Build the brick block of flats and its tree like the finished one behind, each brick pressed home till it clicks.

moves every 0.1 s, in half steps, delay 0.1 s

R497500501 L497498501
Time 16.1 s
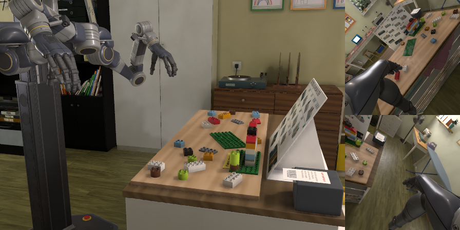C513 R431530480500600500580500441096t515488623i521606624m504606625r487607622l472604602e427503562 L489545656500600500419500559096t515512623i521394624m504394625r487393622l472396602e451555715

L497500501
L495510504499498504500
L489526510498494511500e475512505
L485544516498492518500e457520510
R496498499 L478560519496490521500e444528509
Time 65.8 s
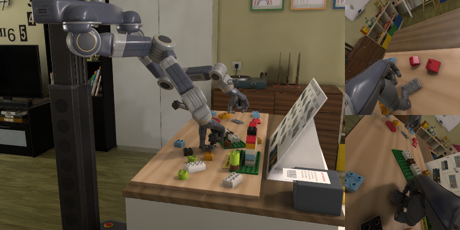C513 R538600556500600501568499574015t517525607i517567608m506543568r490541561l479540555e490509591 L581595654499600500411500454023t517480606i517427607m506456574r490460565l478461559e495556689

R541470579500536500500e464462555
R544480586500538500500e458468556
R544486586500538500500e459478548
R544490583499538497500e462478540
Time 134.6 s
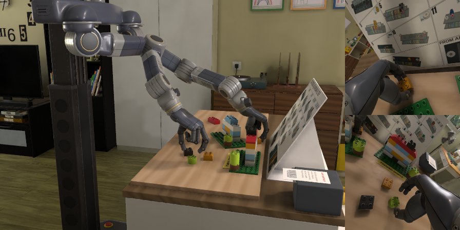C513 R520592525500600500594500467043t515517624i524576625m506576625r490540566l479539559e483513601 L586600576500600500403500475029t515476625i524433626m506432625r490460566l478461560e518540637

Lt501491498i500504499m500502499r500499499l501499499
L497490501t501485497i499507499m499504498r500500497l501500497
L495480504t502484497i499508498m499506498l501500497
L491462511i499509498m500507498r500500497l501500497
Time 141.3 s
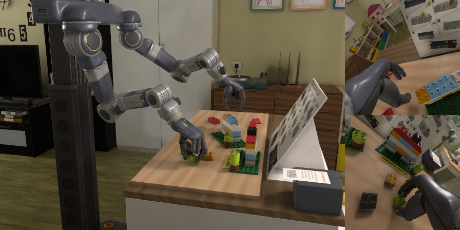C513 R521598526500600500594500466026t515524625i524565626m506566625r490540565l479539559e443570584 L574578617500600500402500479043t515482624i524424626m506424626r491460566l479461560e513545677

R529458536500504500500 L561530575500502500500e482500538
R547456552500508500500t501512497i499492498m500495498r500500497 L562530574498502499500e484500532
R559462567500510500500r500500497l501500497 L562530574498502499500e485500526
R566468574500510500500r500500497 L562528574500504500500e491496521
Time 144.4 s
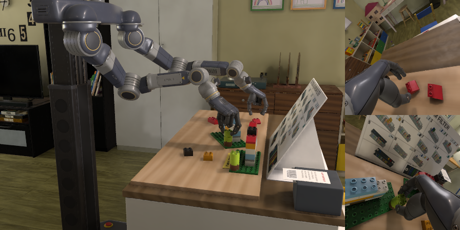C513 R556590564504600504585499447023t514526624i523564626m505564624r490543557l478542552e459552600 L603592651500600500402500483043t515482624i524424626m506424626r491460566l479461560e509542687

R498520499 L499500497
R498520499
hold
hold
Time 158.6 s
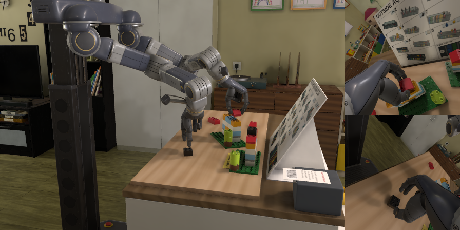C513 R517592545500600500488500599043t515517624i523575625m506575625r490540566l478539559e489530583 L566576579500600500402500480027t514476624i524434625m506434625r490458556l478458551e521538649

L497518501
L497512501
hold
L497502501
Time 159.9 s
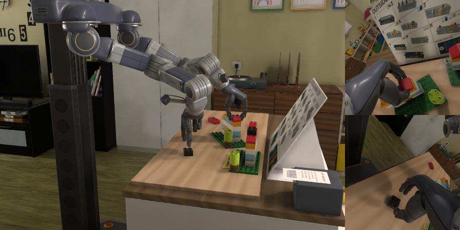C513 R517591545500600500488500599043t515517624i523575625m506575625r490540566l478539559e489530583 L566579579501600500402500480025t514475624i523435625m506435625r490457556l478458551e520540649

hold
R500502500500504500500 L500510500t504468488i498516495m500516494
R500500500500512500500e505486503 L497502501t501489497i499506498m500506498
R500498500500522500500e511468505 L497500501t500501500i500499500m500499500
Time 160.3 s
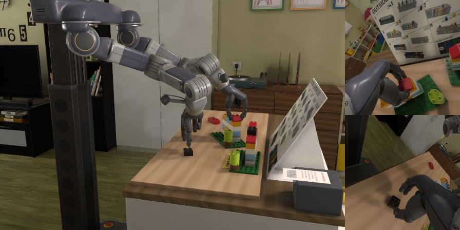C513 R517592545500600500491500600043t515517624i523575625m506575625r490540566l478539559e490529584 L566579579500600500402500480026t514475624i523435625m507435625r490457556l478458551e520540649

R500498500500528500500 L497500501t500502500i500498500m499498500
R497498501500532500500 L497492501t500502500i500497500m500497500
R494498501500536500500 L496484502t500503500i500496500m500496500
R497498501500536500500e501482510 L496472507t501507500i500492500m500492500r500502503l500501501
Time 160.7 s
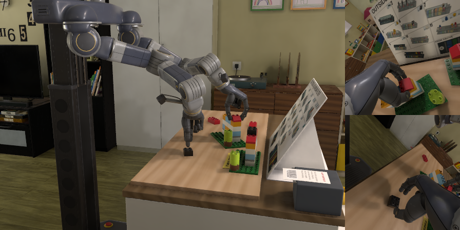C513 R517592545500600500516500599043t515517624i523575625m506575625r490540566l478539559e490525586 L566578579500600500402500480033t514479624i523431625m506431625r490457556l478458551e520540649

R497498501500536500500 L495466518500498500500t501505500r500501503l500502505
R499498502500536500500 L493474541500496500500t501502500r500502507l500501504e503496533
R497500501500536500500 L486490565500494500500t500499500r500500504e494508553
R499500502498536499500 L482506583500492500500r500500504l501500502e483522570
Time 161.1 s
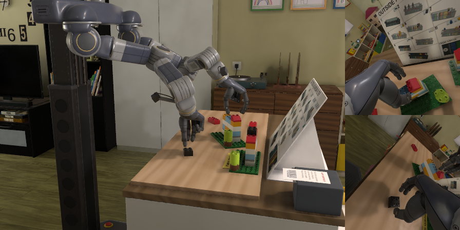C513 R517592545500600501540500592043t515517624i523575625m506575625r490540566l478539559e490521588 L565573586500600500403500478044t515483624i523424625m506424625r490459562l478460555e521540656

R499498502498536499500 L481516595500492500500r500500502e473530578
R497498501500536500500 L481520600500492500500r500500502l500500502e465532580
R498500499500534500500 L482522598500492500500l500500502e458530575
R498500499500534500500 L481526595502492501500r500501501e453528572
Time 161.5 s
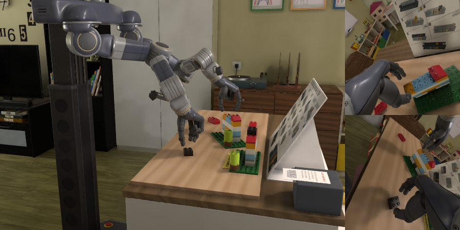C513 R517592545500600500563500578043t515517624i523575625m506575625r490540566l478539559e489518592 L561576606500600499404500472043t515482624i523424625m506424625r490459565l478460558e513547674

R498500499500536500500e489492521 L482528593502492501500r500501501e445526569
R497498501500536500500 L481530595502490501500l500501501e439524568
R497498501498536499500 L481530595502490501500e434522565
R498500499498536499500 L481530595501492498500e429520561
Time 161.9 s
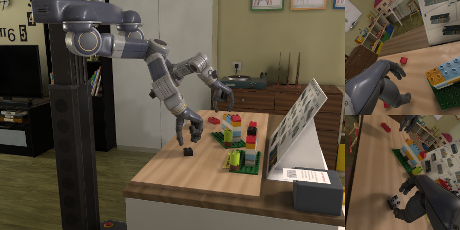C513 R517592545500600500582500558043t515517624i523575625m506575625r490540566l478539559e486515597 L557583627499600500406499465043t515482624i523424625m506424625r490460566l478461559e499552689

R498500499500536500500 L481530592501492498500e425516556
R498500499500536500500 L481528588500492500500e428510549
R497500498500534500500 L484524580502494501500e433504540
R497498498500534500500 L486518558502494501500e452502526
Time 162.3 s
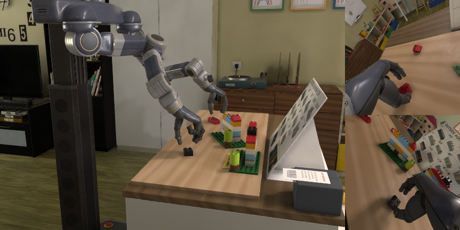C513 R517592545500600500594500533043t515517624i523575625m506575625r490540566l478539559e483510601 L554589647500600500408500460043t515482624i523424625m506424625r490460566l478461559e483555700

R498498499500532500500 L492510535
R498500499498522499500 L496504514
R498500499498512499500
R498500499501506498500 L498498499
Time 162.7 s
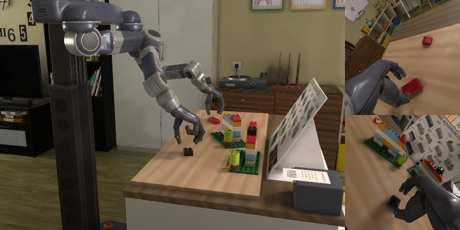C513 R517592545500600500599500513043t515517624i523575625m506575625r490540566l478539559e480507605 L553592654500600500409500458043t515482624i523424625m506424625r490460566l478461559e479555702

R498500499
R497500498500500500500
hold
R498498499 L497502498
L495518497
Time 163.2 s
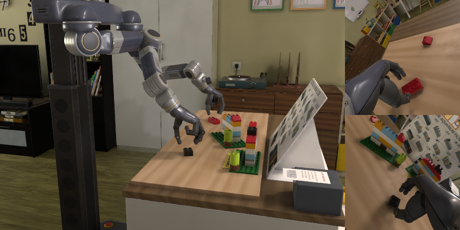C513 R517592545500600500599500512043t515517624i523575625m506575625r490540566l478539559e480507605 L553592654500600500409500458043t515482624i523424625m506424625r490460566l478461559e479555702

L496536495t500496500i500504500m500504500
L496540495t500495500m500505500
L497532498i500504500m500505500
L497516501t500496500i500504500m500505500
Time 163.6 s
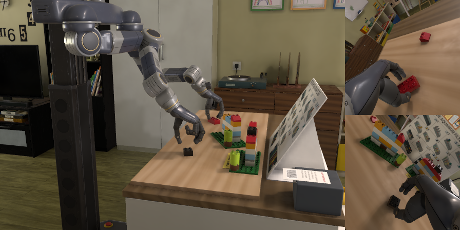C513 R517592545500600500599500512043t515517624i523575625m506575625r490540566l478539559e480507605 L552599653500600500409500458036t515479624i523428625m506428625r490460566l478461559e476558701

Li500504500m500505500
Lt500497500i500504500m500505500
Lt500501500i500504500m501500500
Li500505500m500499500
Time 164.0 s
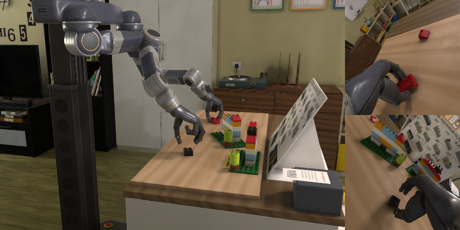C513 R517592545500600500599500512043t515517624i523575625m506575625r490540566l478539559e480507605 L552600654500600500409500458030t515477624i523432625m506433626r490460566l478461559e476558701

Lt500496499i500501499m500503499
L498490496t501489498i500502499m500506498r500500498l501499498
L500480488t502484497i499504499m500508498r500500497
L504464469501502498500i499505499l501499497e536492492
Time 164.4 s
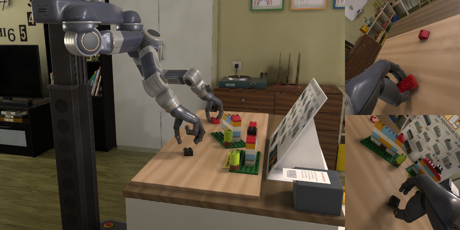C513 R517592545500600500599500512043t515517624i523575625m506575625r490540566l478539559e480507605 L552599653500600500409500458028t515476624i524433625m506433625r490460564l479461558e477558701

L507450445501506498500t501486497i499507498r500500497e557490482
L511444424500508500500m499508497r500500497l500500498e574488467
L514444409500510500500r500500497l500500498e583484454
L516444403500510500500e588478445
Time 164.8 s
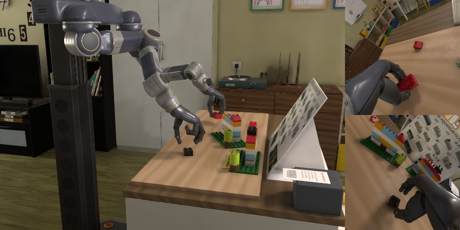C513 R517592545500600500599500512043t515517624i523575625m506575625r490540566l478539559e480507605 L555589640500600500407500462027t516475624i523433625m506434625r490460561l479460555e492555694

L516444403498510499500t500486497r500499497l500499498e585474439
L514444402498512499500e579470434
L515448400500512500500e571466427
L514458397500512500500r499499498l500499498e564466420
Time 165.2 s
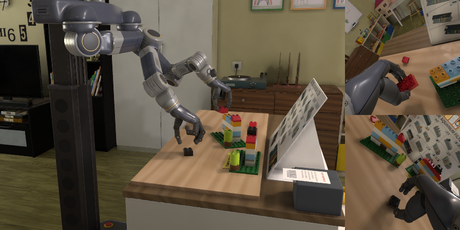C513 R517592545500600500599500512043t515517624i523575625m506575625r490540566l478539559e480507605 L558577619500600500405500470027t515475624i523433625m506434625r490459558l479459553e509548679

L515468396500510500500e555466419
L515476400498510499500e543468423
L513482411498510499500r500498499
L507492438498508499500
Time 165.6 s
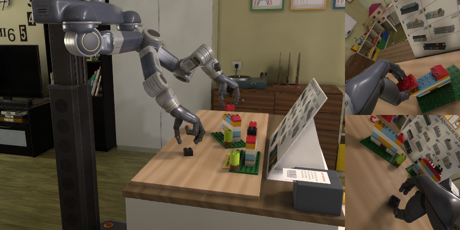C513 R517592545500600500599500512043t515517624i523575625m506575625r490540566l478539559e480507605 L562571597500600500403500478027t515475624i523433625m506434625r490458556l478458551e519541662

L502498468
L500500488
hold
hold
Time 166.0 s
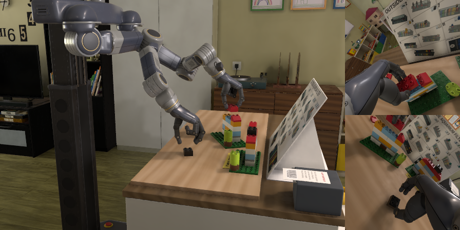C513 R517592545500600500599500512043t515517624i523575625m506575625r490540566l478539559e480507605 L563570591500600500402500480027t515475624i523433625m506434625r490457556l478458551e520540659

hold
L497500501504502501500
L498504499506504502500
L498514499
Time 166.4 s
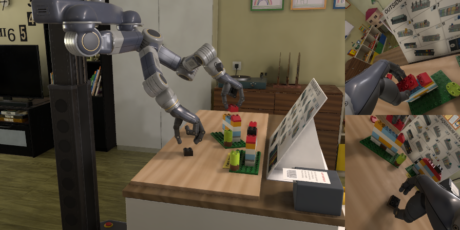C513 R517592545500600500599500512043t515517624i523575625m506575625r490540566l478539559e480507605 L563571591499600502402500482027t515475624i523433625m506434625r490457556l478458551e520540658

L500524500
L500526500
L498522499500500500500
L497516498
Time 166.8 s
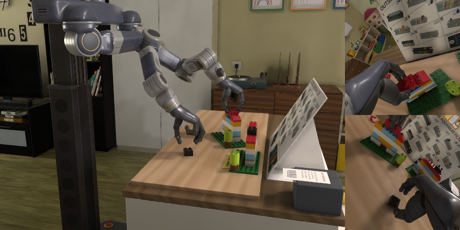C513 R517592545500600500599500512043t515517624i523575625m506575625r490540566l478539559e480507605 L564577591499600502402500482027t515475624i523433625m506434625r490457556l478458551e519543659

L497512498
L498506499
hold
hold
